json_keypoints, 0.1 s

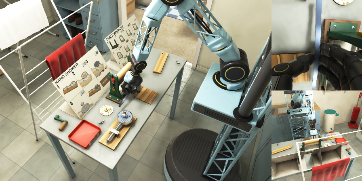R 604 129 73, 20 0 -98, 98 -1 20, 7, tips 0 -16 175, 30 14 178, 0 14 178, -30 14 178. Camera 64 1009 1160, 34 -60 -73, -87 -49 0
{"arm": {"points": [579.8, 129.8, 190.7, 591.2, 129.5, 70.5, 617.4, 129.1, 76.0], "thumb": [0.0, -16.1, 175.5], "index": [30.3, 14.2, 177.9], "middle": [0.0, 13.9, 178.1], "ring": [-30.3, 13.7, 178.0]}}

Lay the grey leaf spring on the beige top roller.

{"arm": {"points": [581.5, 129.6, 238.9, 594.5, 129.6, 119.2, 614.1, 129.3, 123.0], "thumb": [0.0, -2.9, 169.9], "index": [30.3, 6.3, 174.9], "middle": [0.0, 6.7, 175.4], "ring": [-30.3, 5.9, 175.1]}}
